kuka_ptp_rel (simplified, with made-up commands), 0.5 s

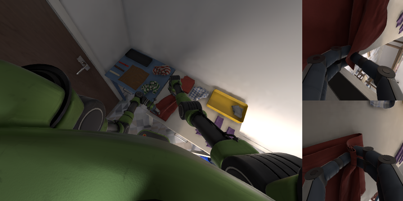R joints -22 35 34 1 -69 127, 572 -99 811, -17 -61 -77, -20 -75 63, 1, tips 0 -10 144, 12 8 147, -12 7 146. L joints 2 -3 71 78 -104 65, 349 34 820, -18 -68 -71, -19 -69 70, 0, tips 0 4 144, 12 -9 146, -12 -9 146. Torso joints 728. Base. Camera 90 19 1710, 37 12 -92, 31 -95 0

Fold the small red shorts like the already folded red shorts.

R: PTP_REL {A1 -0.47, A2 1.91, A3 -4.09, A4 -0.49, A5 1.91, A6 0.78}
R: GRIP(0.0)
L: PTP_REL {A1 1.13, A2 1.43, A3 -3.26, A4 -0.29, A5 -1.22, A6 -1.70}
L: GRIP(0.4)
